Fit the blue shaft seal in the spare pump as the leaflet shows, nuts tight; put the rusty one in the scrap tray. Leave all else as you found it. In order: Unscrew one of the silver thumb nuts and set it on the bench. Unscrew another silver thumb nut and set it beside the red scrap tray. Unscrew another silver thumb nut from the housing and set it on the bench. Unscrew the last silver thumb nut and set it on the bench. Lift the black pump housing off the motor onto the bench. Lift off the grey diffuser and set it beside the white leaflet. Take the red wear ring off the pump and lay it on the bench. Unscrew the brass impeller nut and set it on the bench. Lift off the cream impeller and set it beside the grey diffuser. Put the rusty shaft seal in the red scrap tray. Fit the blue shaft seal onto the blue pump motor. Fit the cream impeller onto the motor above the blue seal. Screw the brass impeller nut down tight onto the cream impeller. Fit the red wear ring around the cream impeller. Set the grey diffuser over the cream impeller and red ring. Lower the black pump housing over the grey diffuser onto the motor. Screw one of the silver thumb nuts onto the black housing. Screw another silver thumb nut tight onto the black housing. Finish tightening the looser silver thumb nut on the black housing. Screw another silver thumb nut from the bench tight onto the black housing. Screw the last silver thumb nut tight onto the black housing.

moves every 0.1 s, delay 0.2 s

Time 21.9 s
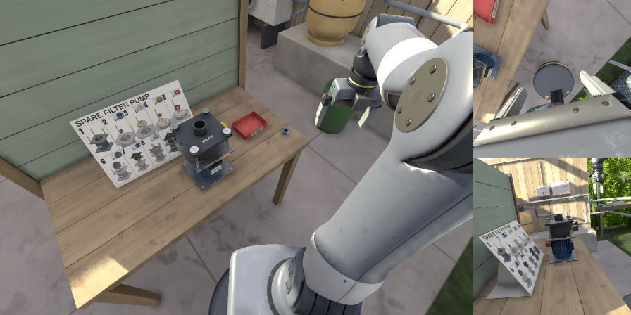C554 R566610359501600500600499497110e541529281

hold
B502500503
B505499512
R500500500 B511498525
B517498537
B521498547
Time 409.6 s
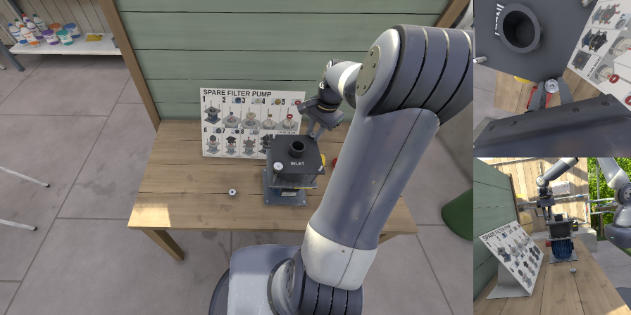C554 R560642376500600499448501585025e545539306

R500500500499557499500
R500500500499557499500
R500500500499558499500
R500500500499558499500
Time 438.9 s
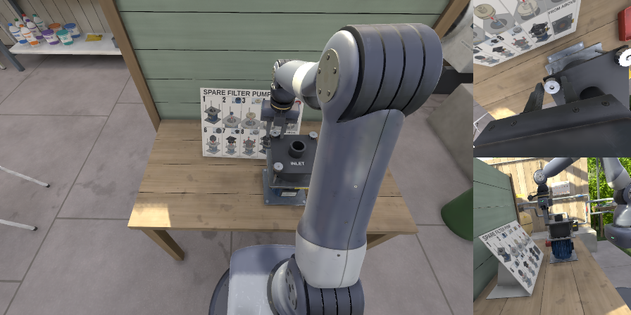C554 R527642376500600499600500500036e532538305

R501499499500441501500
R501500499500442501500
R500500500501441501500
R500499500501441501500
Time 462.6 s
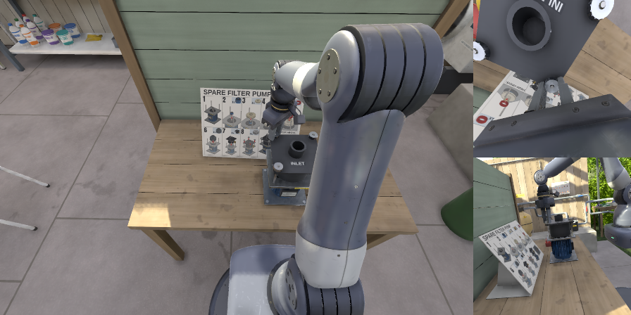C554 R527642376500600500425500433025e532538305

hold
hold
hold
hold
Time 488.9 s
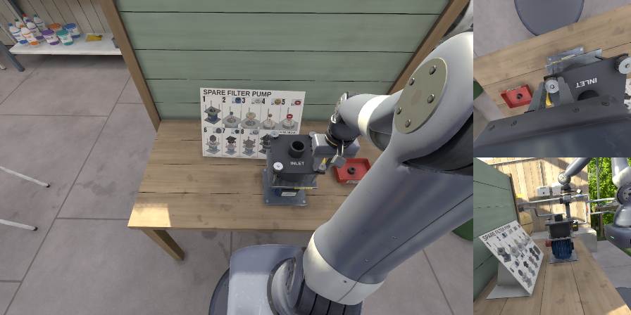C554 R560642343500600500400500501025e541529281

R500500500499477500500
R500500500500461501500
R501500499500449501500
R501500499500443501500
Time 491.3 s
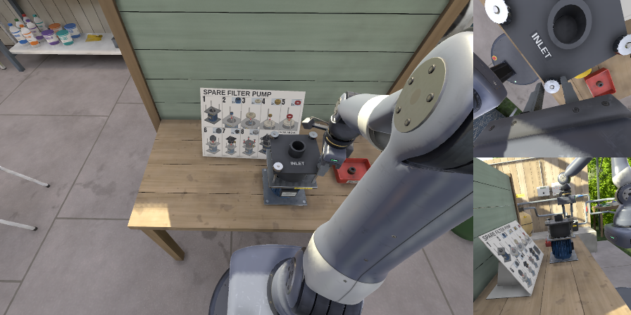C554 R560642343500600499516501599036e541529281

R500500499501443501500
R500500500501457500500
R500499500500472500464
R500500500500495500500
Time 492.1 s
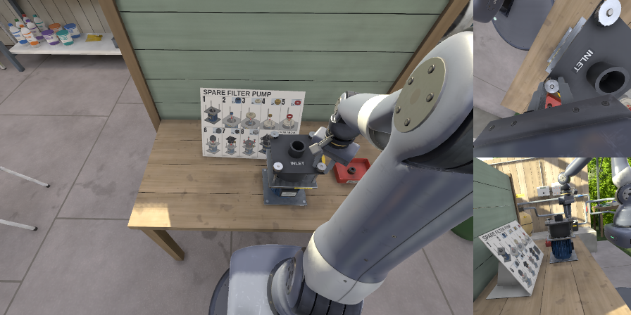C554 R560642343500600499426500567026e541529281

R500500500499559499500
R500500500499559499500
R500500500499559499500
R500500500499558499500
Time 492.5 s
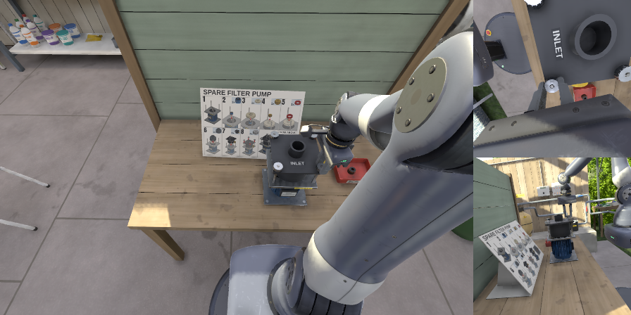C554 R560642343500600500500500600025e541529281

R500500500499559499500
R500500500499558499500
R500500500499559500500
R500500500499558500500
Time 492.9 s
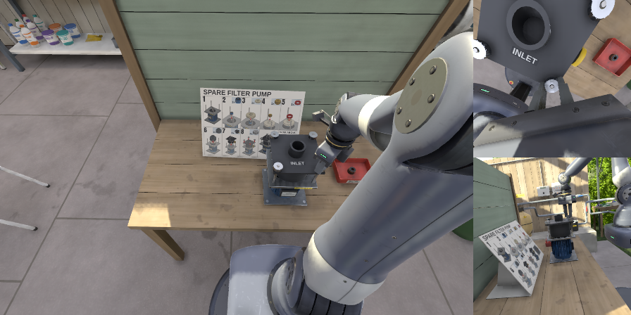C554 R560642343500600500578500563025e541529281

R500500501499558500500
R500500501499559500500
R501500501499559500500
R501500500499559500500
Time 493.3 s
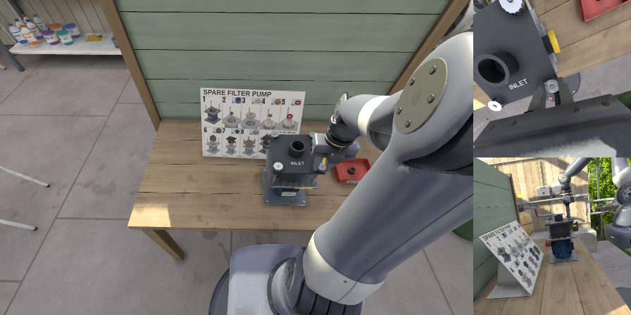C554 R560642343500600500598500479025e541529281

R501500500499559499500
R501500500499559499500
R501500500499558499500
R501500500498559499500
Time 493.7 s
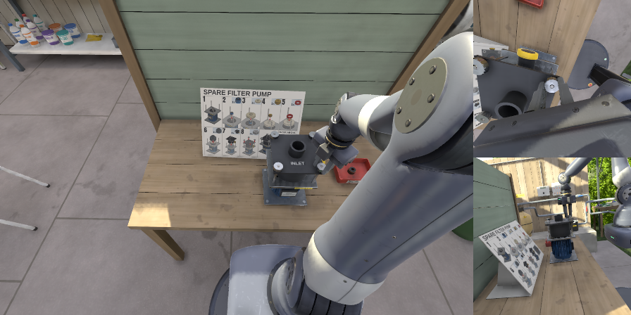C554 R560642343499600500544500410025e541529281

R501500500498559499500
R501500500498558499500
R501500500499559499500
R501500499499558499500
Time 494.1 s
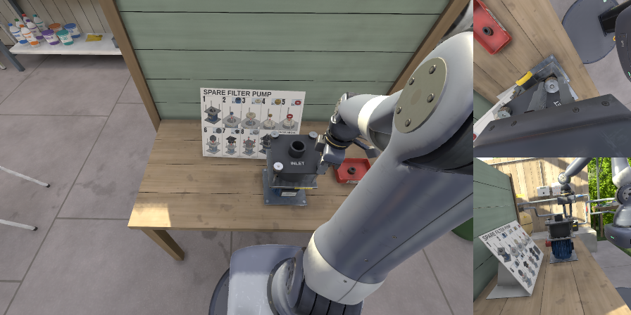C554 R560642343500600500458500409025e541529281

R501500499499556500500
R501500499499544500500
R501500499498529500500
R500500499498515500500
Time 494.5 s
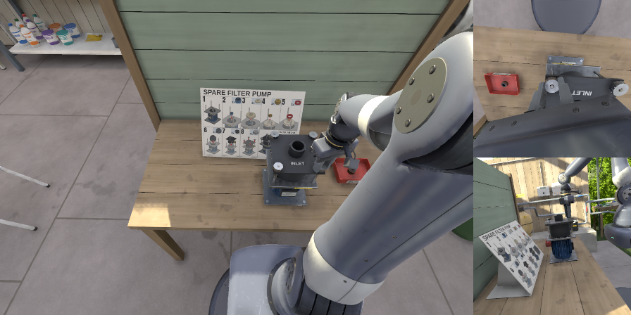C554 R560642343500600500403500474025e541529281

hold
hold
hold
hold
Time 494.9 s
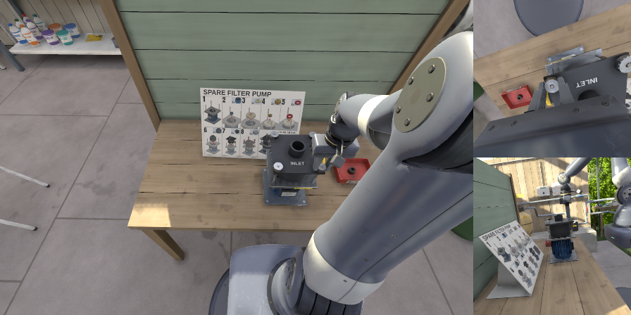C554 R560642343500600500400500502025e541529281

hold
R501501499
hold
hold
R500500500500500500500
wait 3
R500500499500490500511
R501500499500478500500
R501500499500462501500
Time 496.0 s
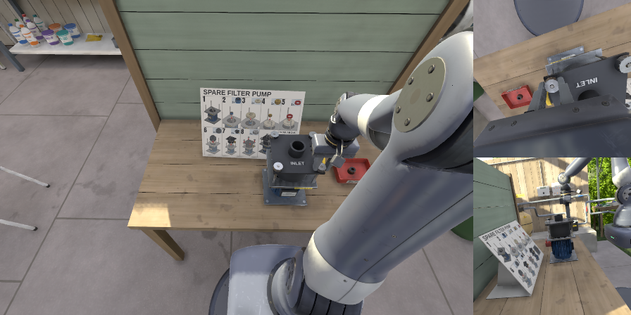C554 R560642343500600500400500500025e541529281

R500500499500448501500
R500500499500443500500
R500500500501442500500
R500500500501442501500
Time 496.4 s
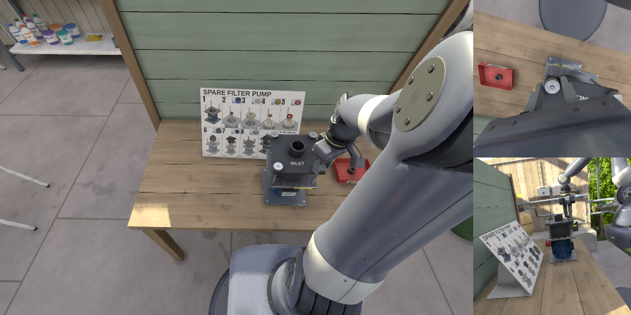C554 R560642343500600499420499440036e541529281

R500499500500442501500
R501499500500441501500
R501500499500442501500
R500500499501441501500
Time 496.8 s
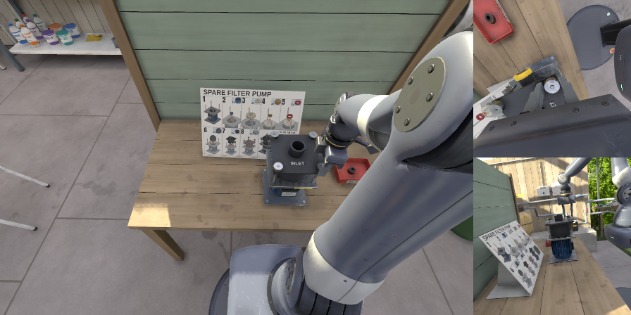C554 R560642343500600499497499400036e541529281

R500500500501442501500
R500499500500441501500
R500499500500442500500
R500500499501441500500
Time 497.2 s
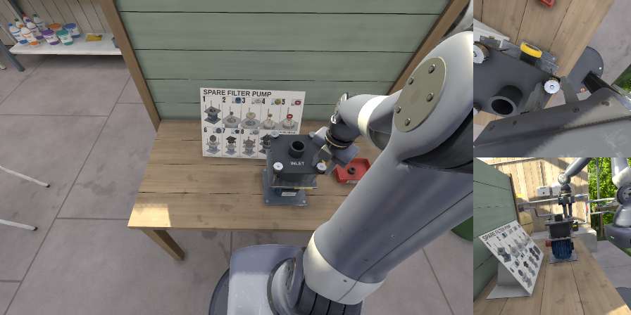C554 R560642343500600499576500434036e541529281

R500500499501441501500
R501499500500442501500
R501500500500441501500
R500500500500442501500
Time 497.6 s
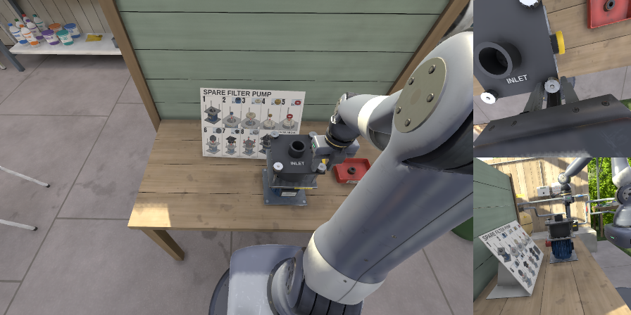C554 R560642343500600500598500519036e541529281

R500500499501442500500
R500499499501442500500
R500499499501441501500
R500500500500442501500
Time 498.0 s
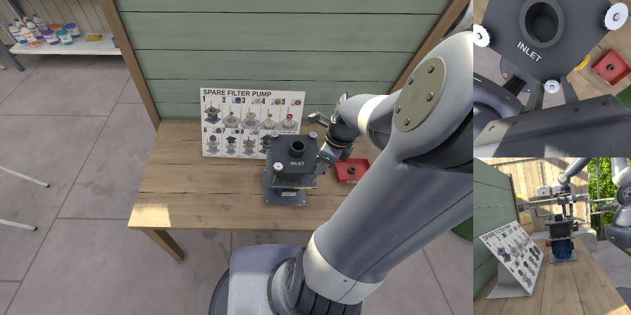C554 R560642343500600499547501588036e541529281

R501500500500441501500
R501500500501441501500
R500499500501443501500
R500499499501456500500
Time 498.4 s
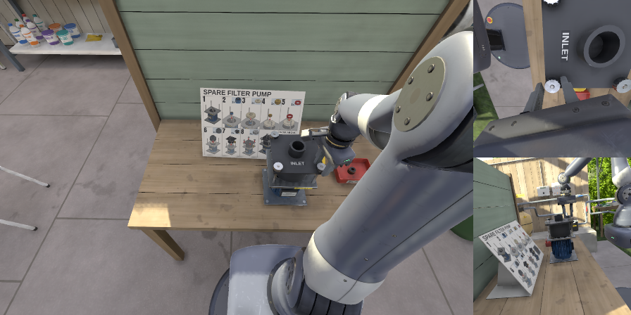C554 R560642343499600499461501592036e541529281

R500500500500472500464
R500500500500495500500
R500500500500516500500
R501499499500536500500
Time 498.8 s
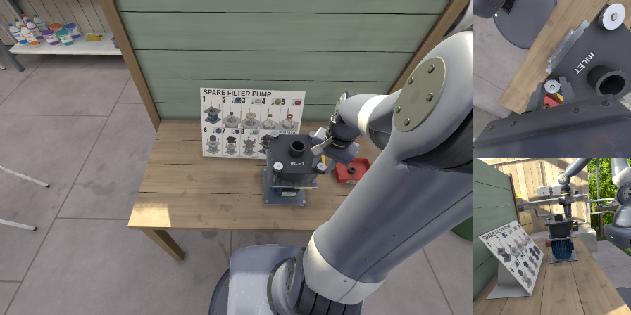C554 R560642343500600499418500558028e541529281

R500499499500551499500
R501499499499557499500
R500500499499556499500
R500500499499558499500
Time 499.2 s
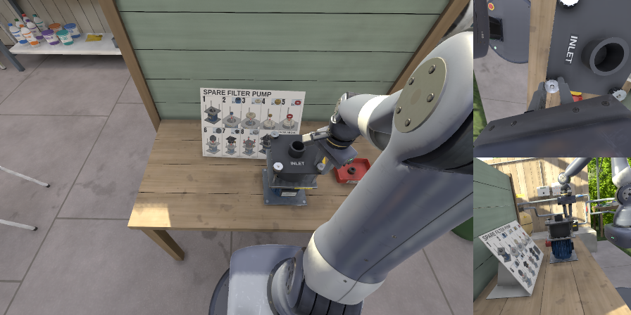C554 R560642343500600500465500594025e541529281

R500500499499557499500
R501500499498557499500
R501500499498557499500
R500500499499557500500
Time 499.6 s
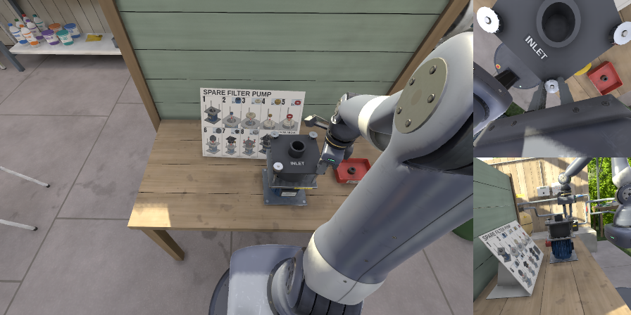C554 R560642343500600500550500587025e541529281

R500500499499557500500
R500500499499550500500
R500500499498544500500
R501499499498537500500
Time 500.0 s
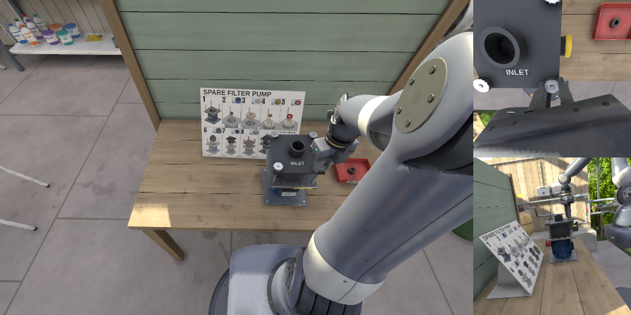C554 R560642343500600500598500520025e541529281

R501499499499531500500
R501499499499528500500
R501499499499528500500
R501499499499528500500
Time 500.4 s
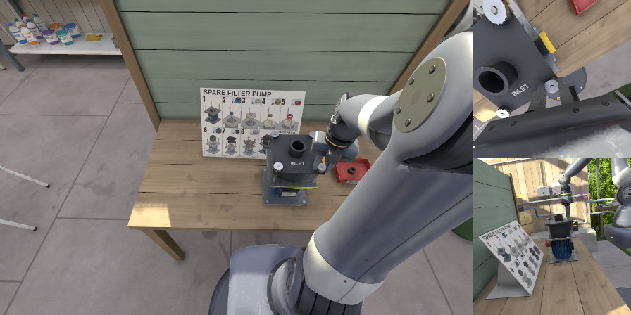C554 R560642343500600500594500467025e541529281

R501499499499529499500
R501499499499529499500
R501499499499528499500
R501499499499528499500
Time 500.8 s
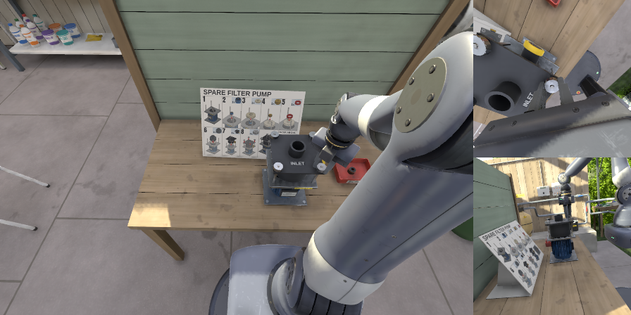C554 R560642343500600500571500430025e541529281

R501499499499528499500
R501499499499529499500
R501499499499529499500
R501499499499528499500
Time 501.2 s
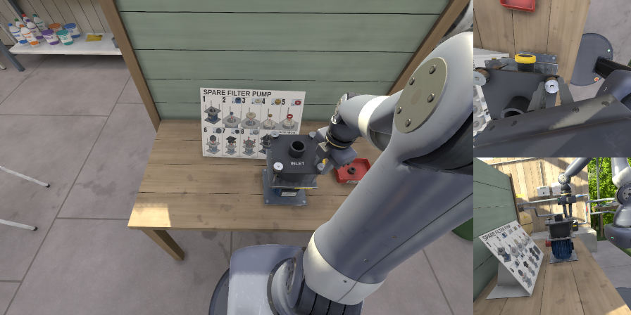C554 R560642343499600500535500406025e541529281

R501499499498528500500
R501499499498528500500
R501499499499528499500
R501499499499528499500
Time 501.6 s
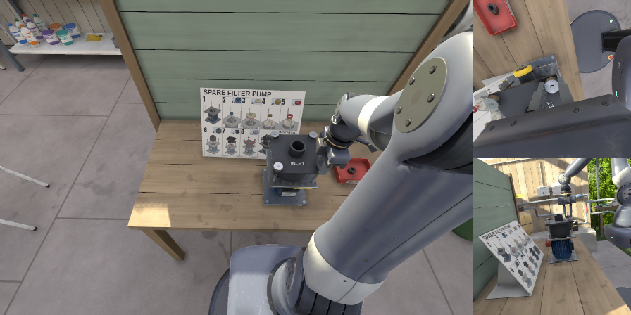C554 R560642343499600500492500400025e541529281

R501499499499528499500
R501499499498529499500
R501499499498528499500
R501499499499528500500
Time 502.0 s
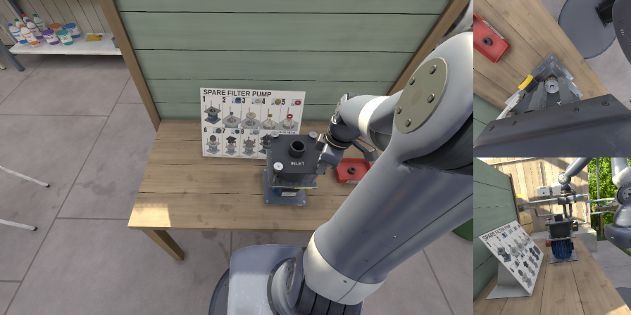C554 R560642343499600500451500413025e541529281

R501499499499528500500
R501499499499528500500
R501499499499529500500
R501499499499529500500
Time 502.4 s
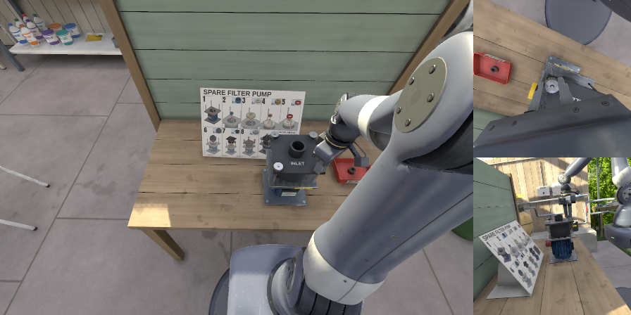C554 R560642343500600500419500442025e541529281

R501499499499528500500
R501499499499528500500
R501499499498527500500
R501499499499517500500
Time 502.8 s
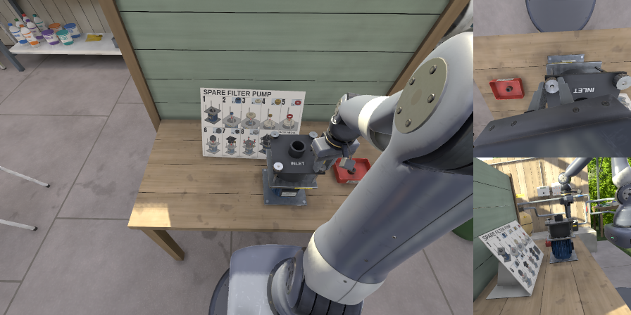C554 R560642343500600500402500481025e541529281

R500499499499507500500
hold
R500500499500500500500
hold
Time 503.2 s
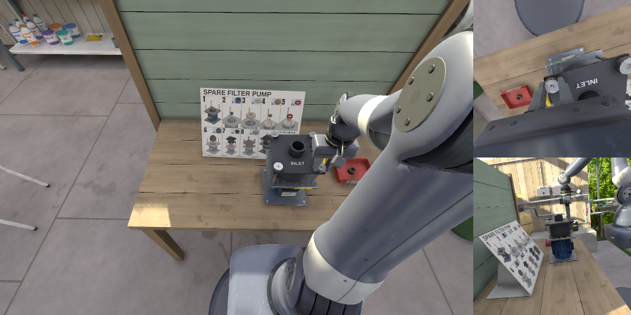C554 R560642343500600499400500501025e541529281

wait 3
R501500499500503500500
R501500499500506500500
R500500499500507500500
R500500499500507500500
hold
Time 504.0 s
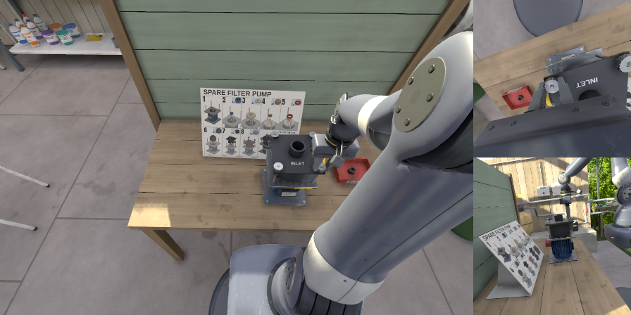C554 R560642343500600500400500504025e541529281

R500500500500503500519
hold
hold
hold
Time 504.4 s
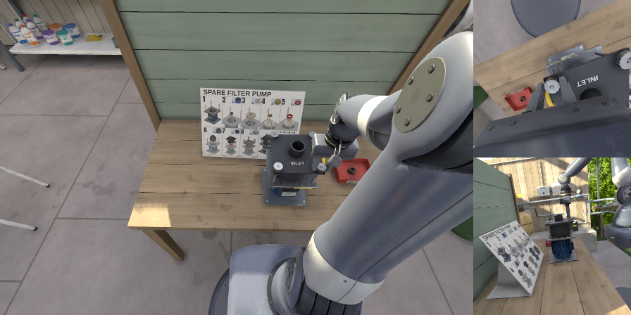C554 R560642343500600500400500509036e541529281

R501497499
R501488499
R501476499
R503464498500498500500
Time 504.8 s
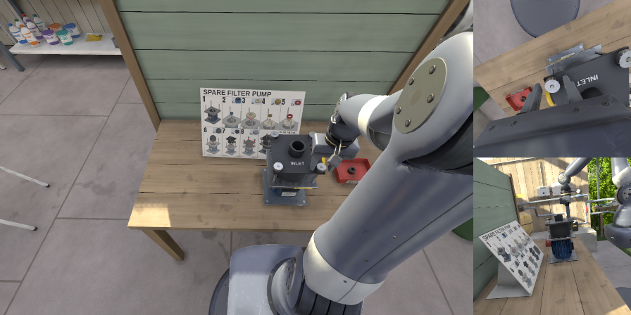C554 R560641343500600500400500510044e541529281

R508458495500495500536
R517462488500489500500
R527472481500482501500
R536485475500477501500
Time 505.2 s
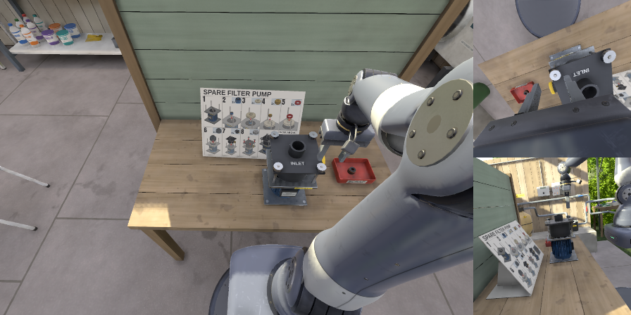C554 R562625342500600500400500504054e539527272

R540495472500474500500
R540499472500473499500
R539500473500475499500
R532501478500480500500
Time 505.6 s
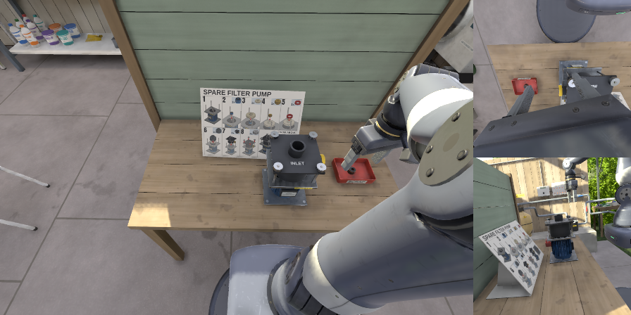C554 R578619331499600500405499469080e537527265

R522501485500485500500
R511500492500492499500
hold
R500500500
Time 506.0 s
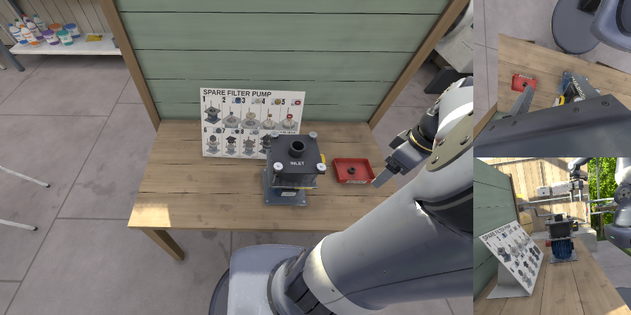C554 R591619322499600500417500444080e538527265

hold
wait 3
R501500501
hold
hold
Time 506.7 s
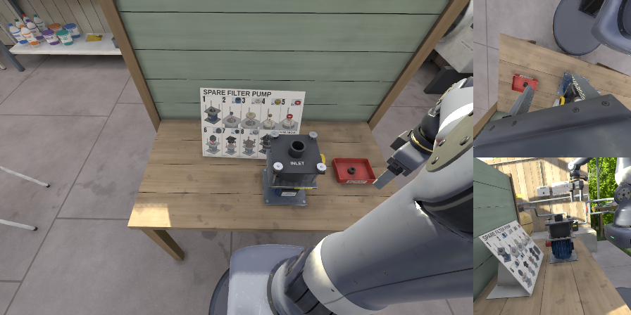C554 R591619322500600500417500444080e538527265

hold
hold
hold
hold
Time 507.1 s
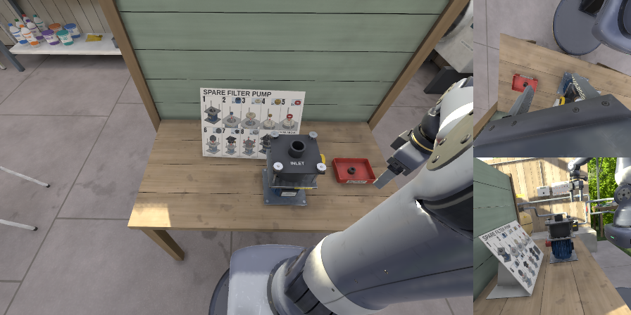C554 R591619322500600500417500444080e539527265

hold
hold
hold
hold
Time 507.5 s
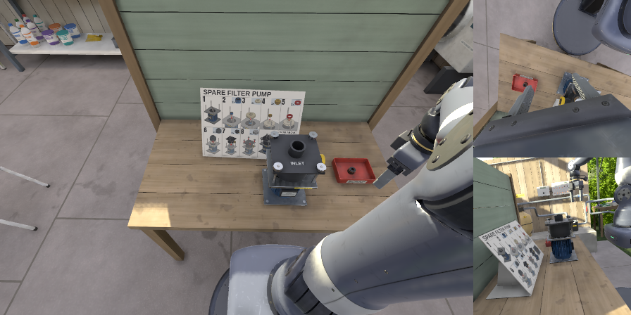C554 R591619322500600500417500444080e538527265

done
